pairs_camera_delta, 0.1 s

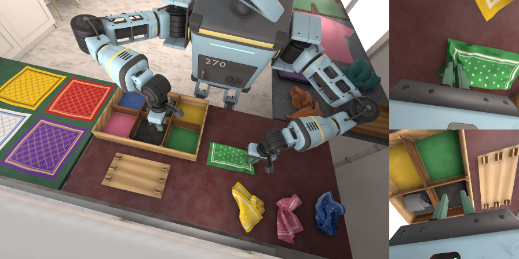R -136 -21 726, -8 51 86, -23 83 -51, 30. L 269 146 824, -12 50 86, -97 -25 0, 8. Base. Camera 793, 9 -51 -86

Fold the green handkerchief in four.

R: position x=+0 y=+0 z=+0 | L: position x=-5 y=-8 z=-11 rotation rx=+0.3 ry=+0.3 rz=-0.1 grip=-1
